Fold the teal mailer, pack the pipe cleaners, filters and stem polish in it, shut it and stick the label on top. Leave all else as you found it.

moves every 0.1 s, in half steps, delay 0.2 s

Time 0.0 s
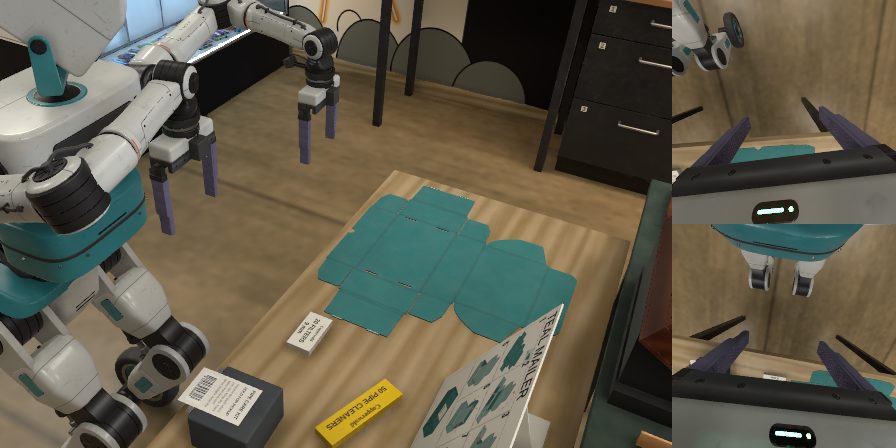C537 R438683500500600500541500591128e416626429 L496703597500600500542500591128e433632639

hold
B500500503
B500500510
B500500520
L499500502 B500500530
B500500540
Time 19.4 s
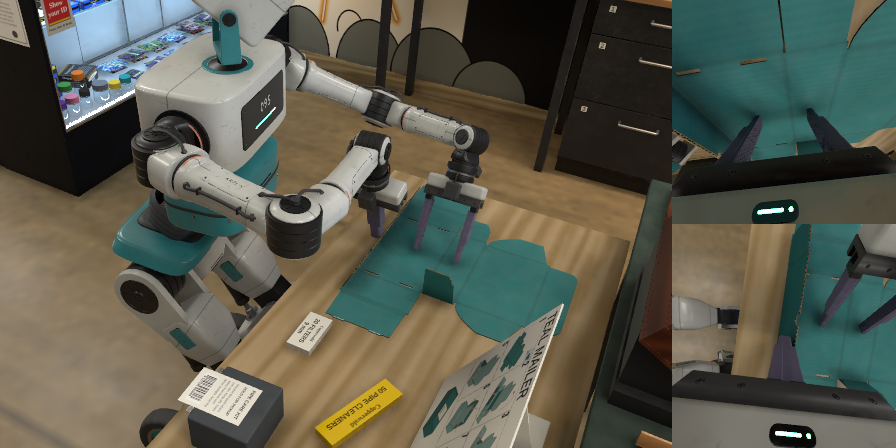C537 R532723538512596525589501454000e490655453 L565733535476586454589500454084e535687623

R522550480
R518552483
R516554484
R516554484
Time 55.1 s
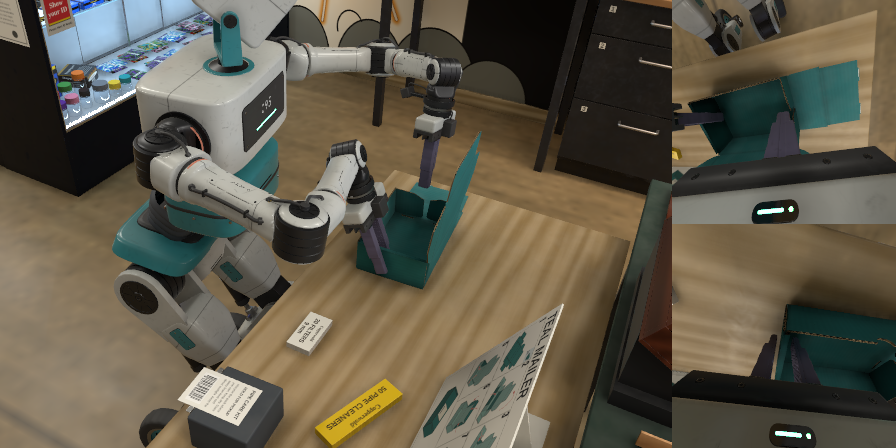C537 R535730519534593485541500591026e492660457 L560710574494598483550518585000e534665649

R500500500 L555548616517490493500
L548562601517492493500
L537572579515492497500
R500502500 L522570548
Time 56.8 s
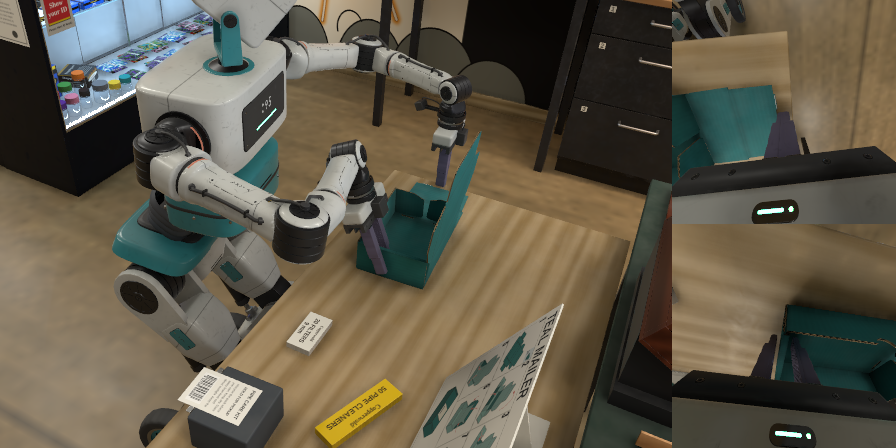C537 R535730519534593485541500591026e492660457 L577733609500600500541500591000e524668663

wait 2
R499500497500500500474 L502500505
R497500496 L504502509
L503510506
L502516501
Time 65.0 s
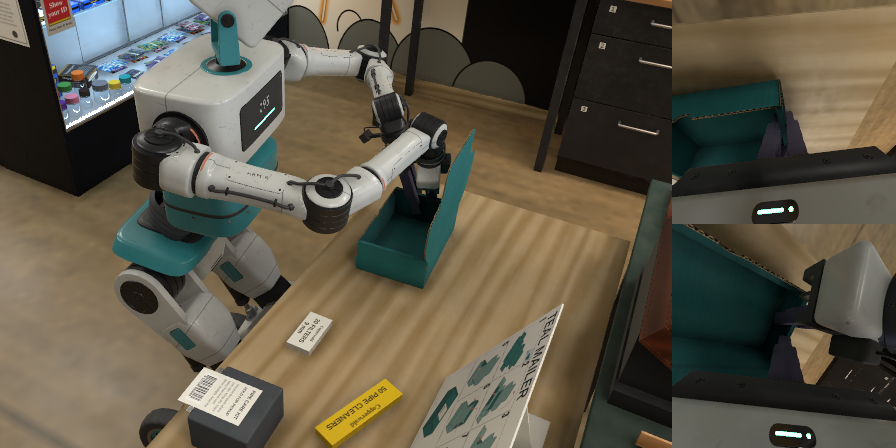C537 R564717568519589542511456589000e503665484 L558729571535592484541500591010e528672657

hold
R503532499 L501512498501500503516
R502512501
R502496501
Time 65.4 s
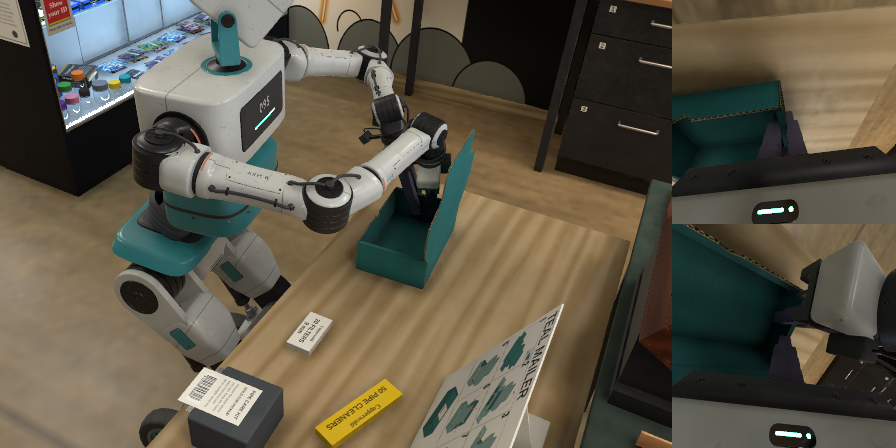C537 R564717568518589542511456589000e503665484 L558729571535592485541500591010e528672657

R499478497 L500504500
R482464465 L496478503
R465462431499502502500 L491446504
R462474423499514506500 L486426504
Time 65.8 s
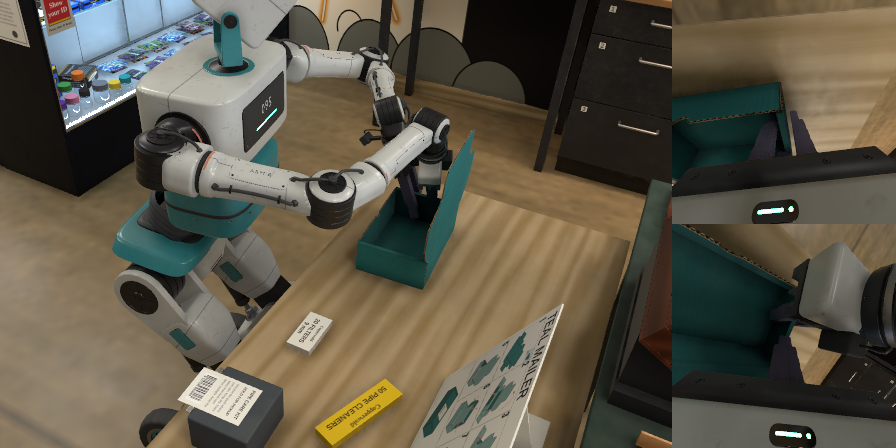C537 R564714568517590539512459590000e503662485 L558730571534593485541500591026e528673656

R464490428499526511500 L487420507499498502500
R456496417499540518500 L497438505491492516500e503466504
R450494400499548522500 L510456499485482533500
R447494392498552521500 L520454497475472550500
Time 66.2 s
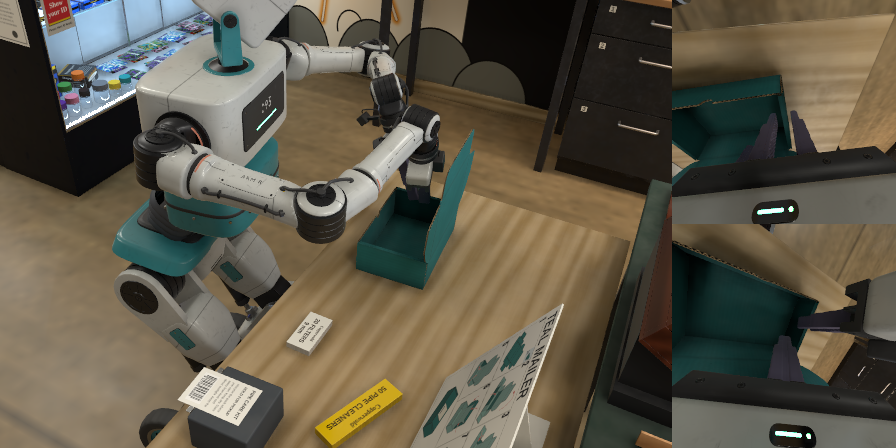C537 R557709553518591537523460589000e499660470 L556715572534593484540501592026e529667657

R445494391497554523540 L522446496469466561510
R445494391498554524540 L525442495466464563500
R448494390498552524540 L524442493466464563500
R451498389498552524540 L525442495468464564500
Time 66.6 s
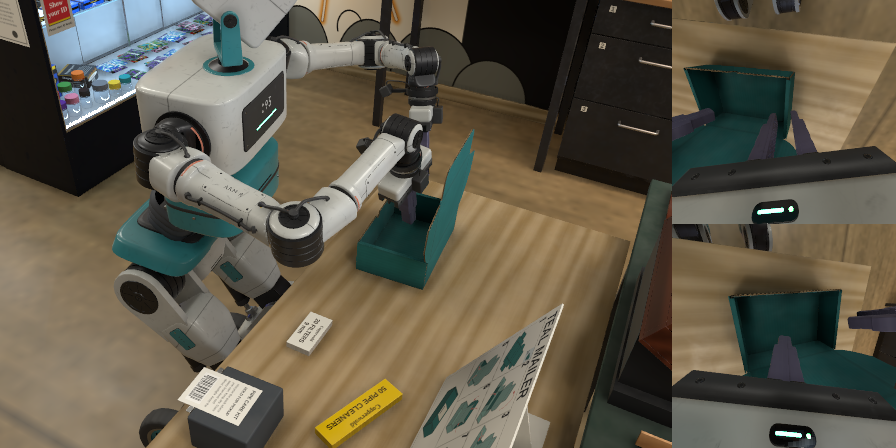C537 R545707530517594529560467573000e489659452 L559704572505596472517527595026e529663657

R457500386498554521540 L525442495468464564500
R465504383497556519533 L525442495466464563500
R471508382494556515500 L525442495466464563500
R475512382493556512500 L525442495468464564500
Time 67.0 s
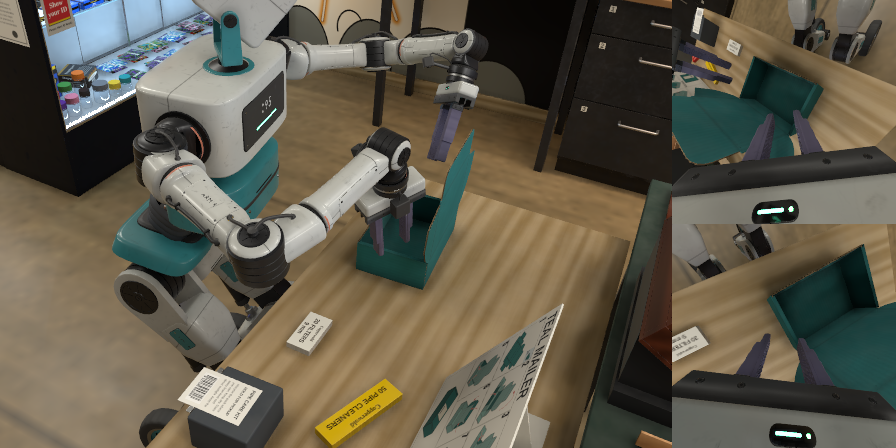C537 R535706506512597523588479542060e475657438 L565691571472579445472548583036e531664655

R481516380494556511500 L525442495468464564500
R482516381494556511500 L524444493468462564500
R482516381492556511500 L526444489468466564500
R482514381492556511500 L533444477475480564500
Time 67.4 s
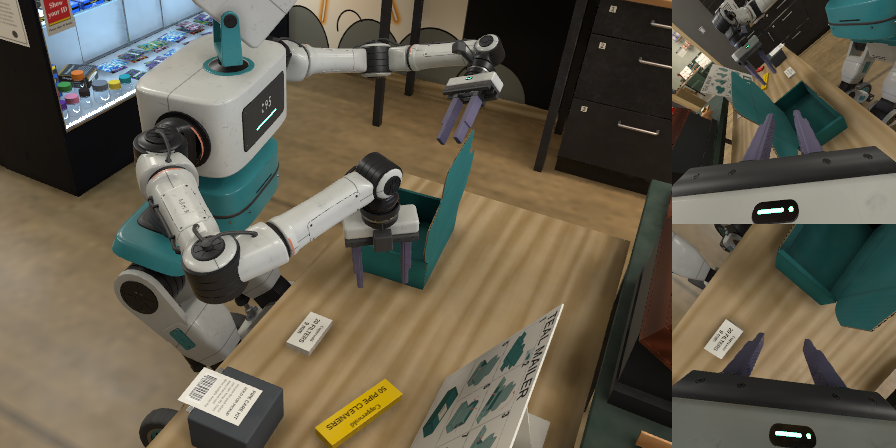C537 R529708480511598515599489501073e460657430 L570677570460544419429541558036e531668653

R482516381494556511500 L538450464481496560500e529522434
R483516380494556511500 L530476466488502543500e529526429
R484516382493554510500 L517506477493502526500
R485520394493552510500 L507516490496502512500
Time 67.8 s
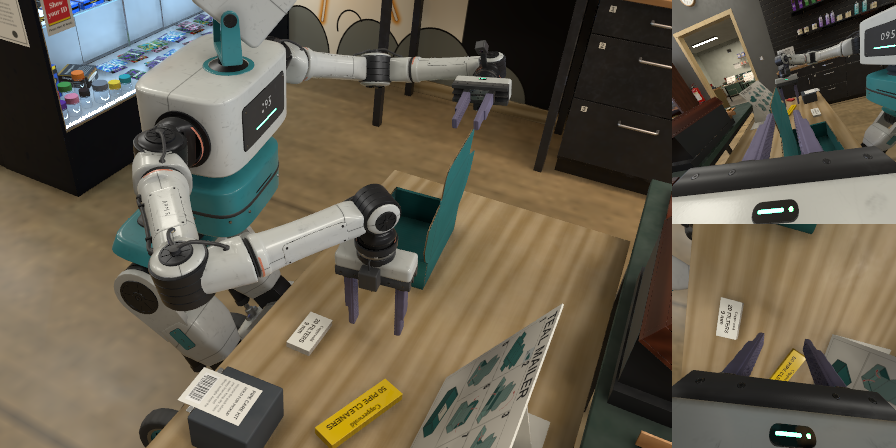C537 R526711457508599507593495464073e450657426 L576667567462511408409514539036e532674648

R486528408493546508500 L502512496
R490538442495528504500 L501506498
R497540476
R500532496
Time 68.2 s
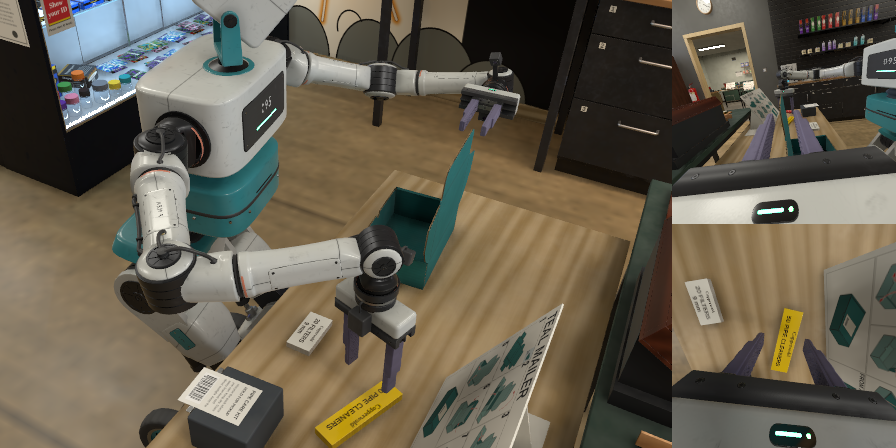C537 R522716430501600501569500427073e447658425 L579667562459500409409500541036e535677641

R500518500
R500508500
hold
hold
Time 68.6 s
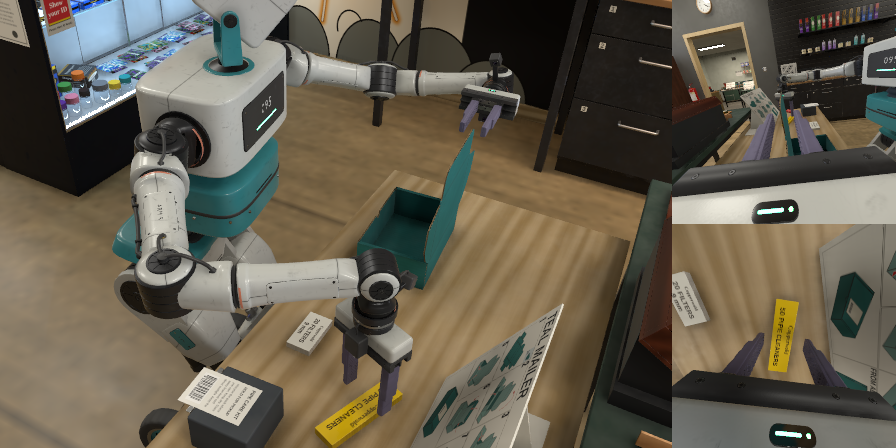C537 R521723427500600500566500425073e446659425 L580667562459500409409500541036e535677641

hold
R491516495
R484530491
R488538493
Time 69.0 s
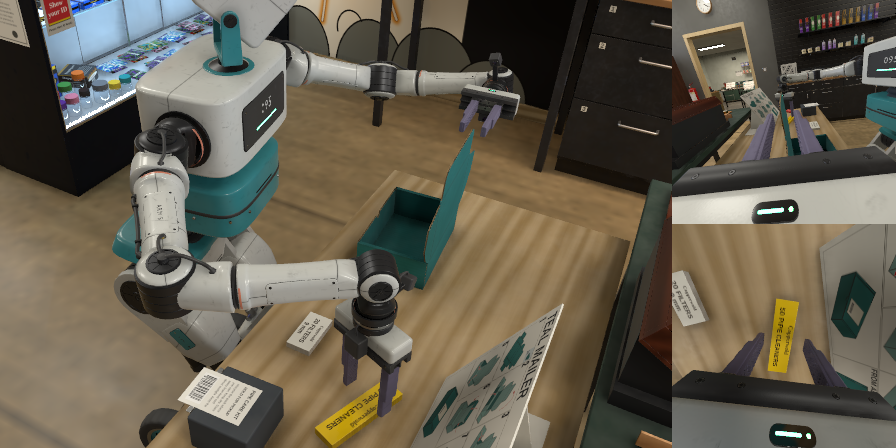C537 R521723427501600500566499425073e446660425 L580667562459500409409500541036e535677641

R496538500
R499530502
R500522500
R501516498
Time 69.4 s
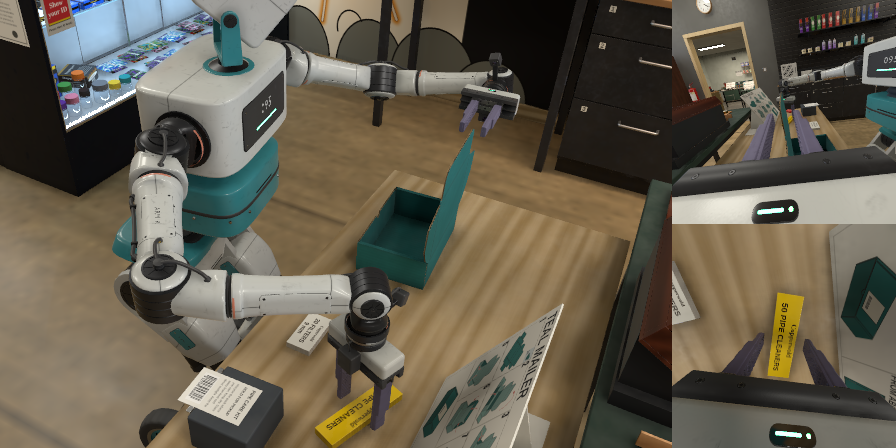C537 R519731426500600500566500425073e443662424 L580667562459500409409500541036e534677641

R500512500
hold
hold
R500500500500500500460
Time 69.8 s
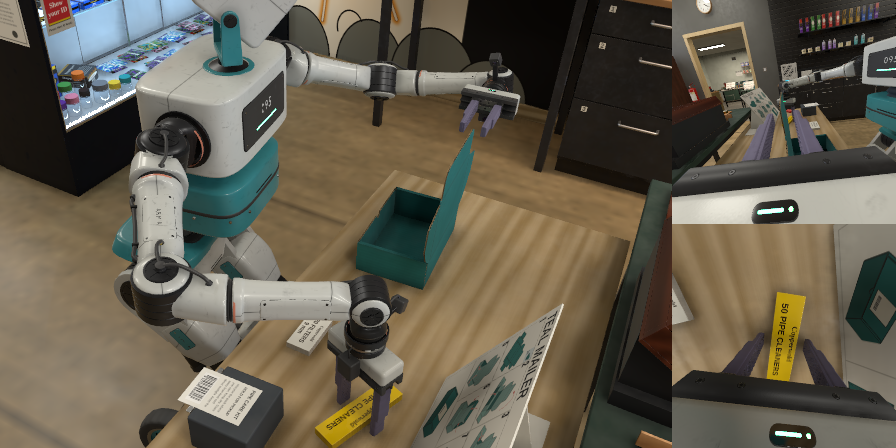C537 R519735426501600500566500425073e443663424 L580667562459500409409500541036e534677641

R500500500500500500460
R500500500500500500460
R500500500500500500460
R500500500500500500460
R500500500500500500490
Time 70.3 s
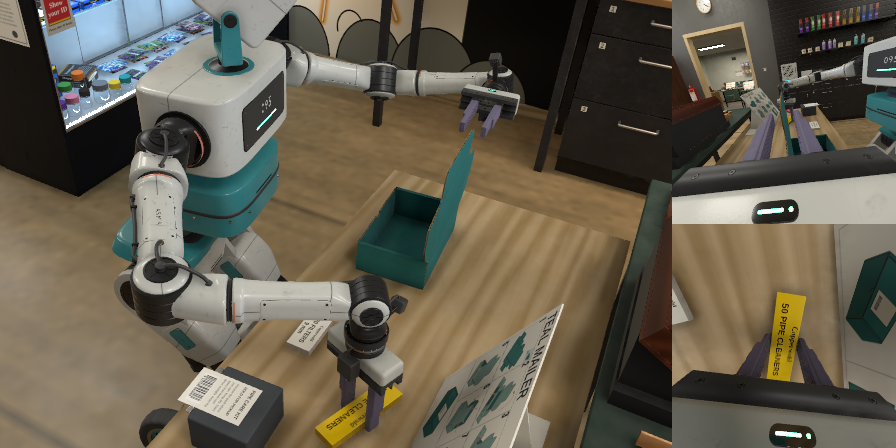C537 R519735426501600500566500425044e443663424 L580667562459500409409500541036e534677641

R500498500500500500490
R500486500500500500490
R500470500
R500452500
R502442501
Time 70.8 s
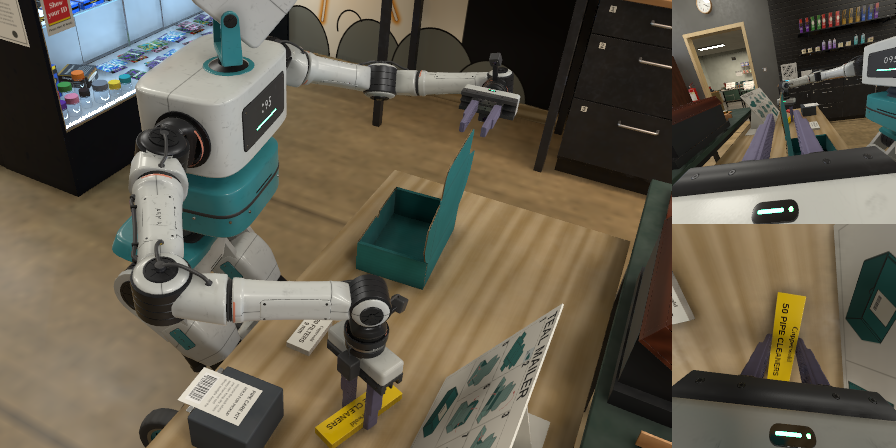C537 R519733426501600500566500425043e443663424 L580667562459500409409500541036e534677641

R500460500
R500486500
hold
hold
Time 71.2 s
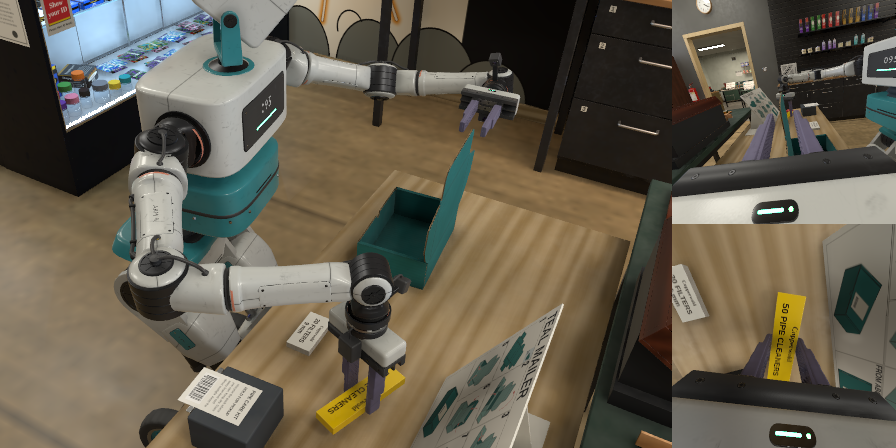C537 R519723426501600500566499425043e443660424 L579667562459500409409500541036e535677641

hold
hold
R502494530e504492500
R506488565500498500500
R510482592500494500500 L499500502
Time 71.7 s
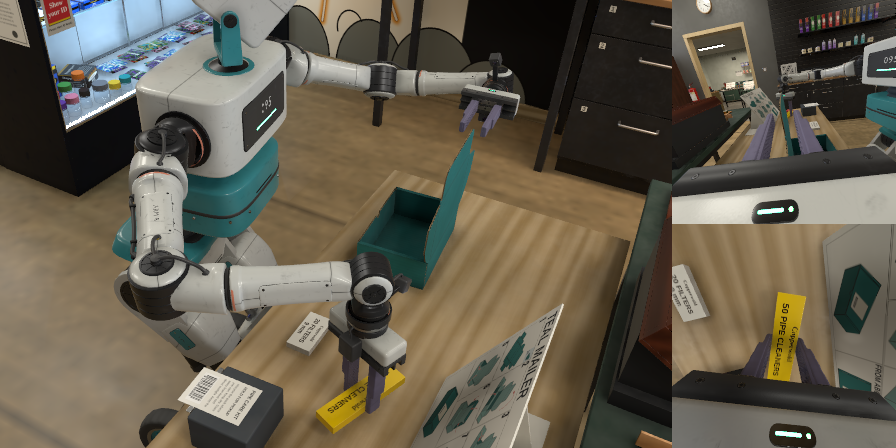C537 R519723426500600500566500425043e444660424 L580667562459500409409500541036e535677641

R510480608502494501500
R510476617502494501500
R511476618502494501500
R511478618502494501500
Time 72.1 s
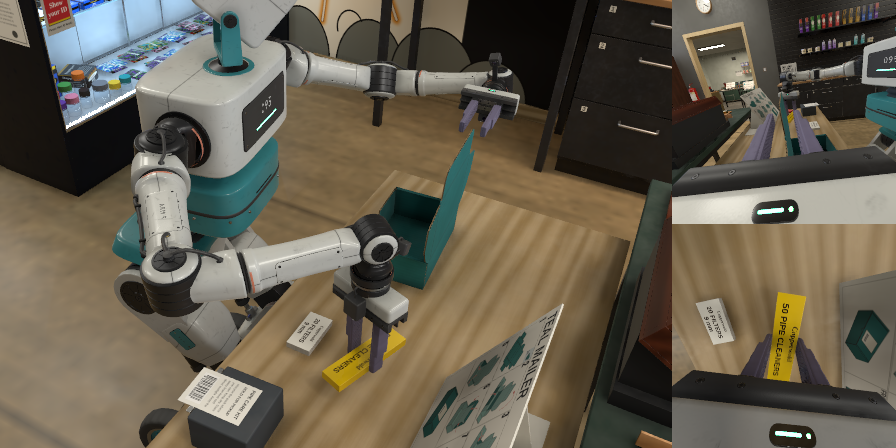C537 R521719447501600500569499427043e448659425 L579667562459500409409500541036e534677642

R511478618500494500500
R511478618500492500500e567486532
R511478618502492501500e570484538
R514478617502494501500e577492551
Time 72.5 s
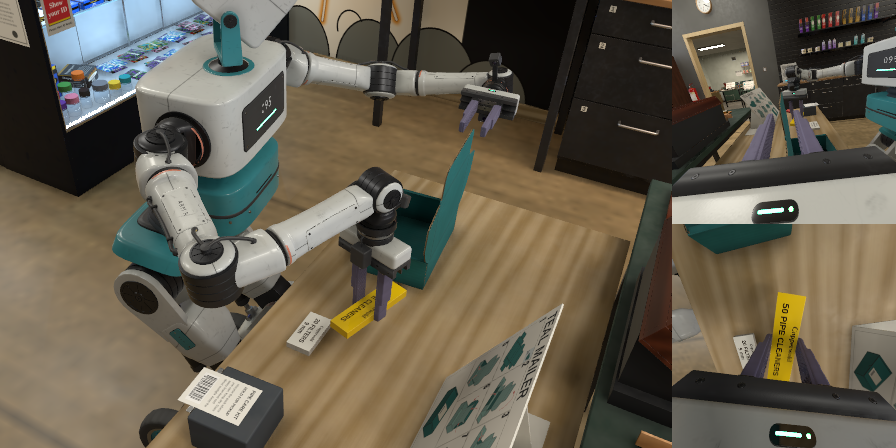C537 R524714473501600499572499431043e461659430 L579667562459500409409500541036e534677642

R517480616502494501500e578492558
R524482615501490498500
R532484613500484500500
R539482612502480501500
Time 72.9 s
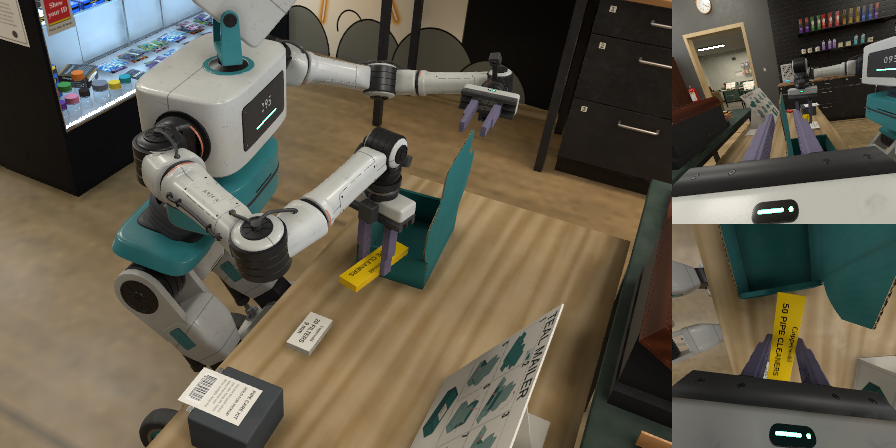C537 R527710499500600500576500435043e478655441 L579667562459500409409500541036e534677642

R545486611503478499500
R548490608501478498500
R550494605501478498500
R547514594502480496500
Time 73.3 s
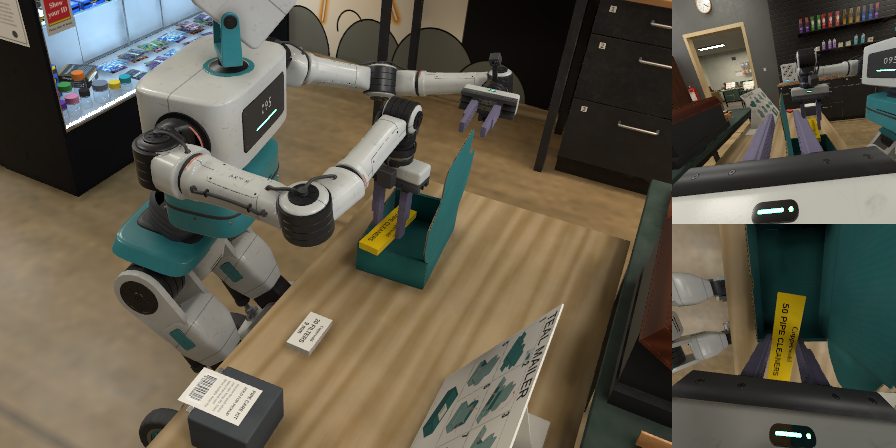C537 R535706521499600500584501445043e494653460 L579667562459500409409500541036e534677642

R538540577502484496500
R522564544501490498500
R509576512
R504578497
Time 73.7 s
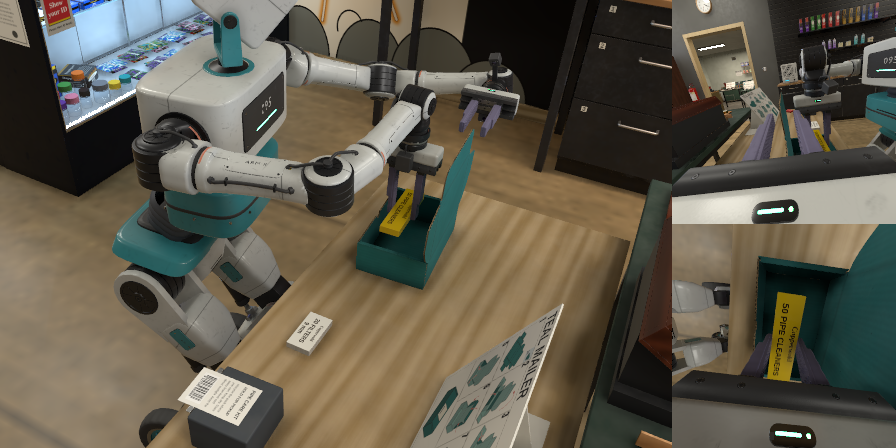C537 R544711543499600500591501459043e502653480 L579667562459500409409500541036e534677642

R501572498
R501562498
R501548498
R501532498
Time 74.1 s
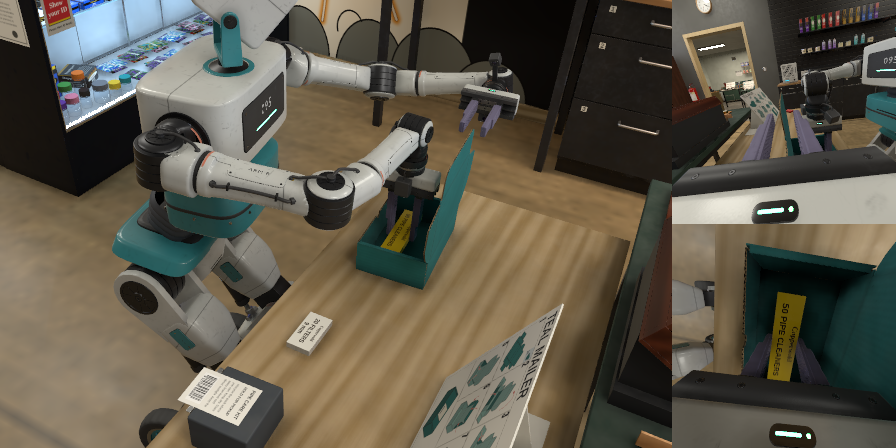C537 R545728543499600500591500459043e503661482 L579667562459500409409500541036e534677642

R500518500501500498518
R498508499
hold
hold
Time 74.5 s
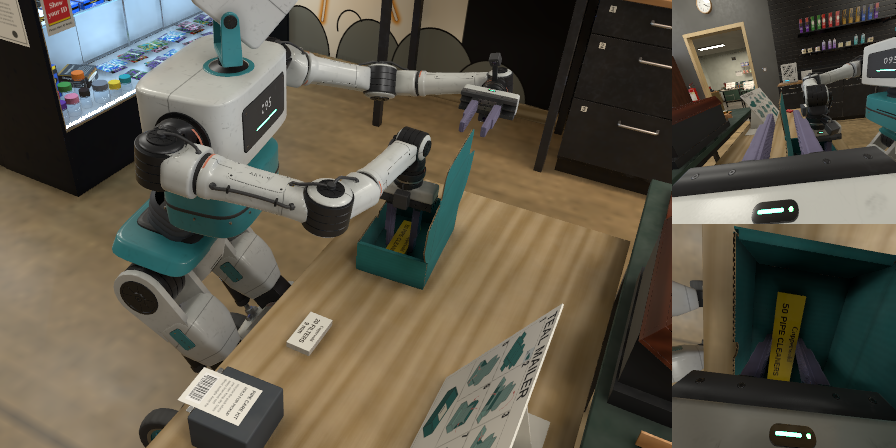C537 R545734543500600500591500459043e502665481 L579667562459500409409500541036e534677642

hold
hold
R502500501
hold
hold
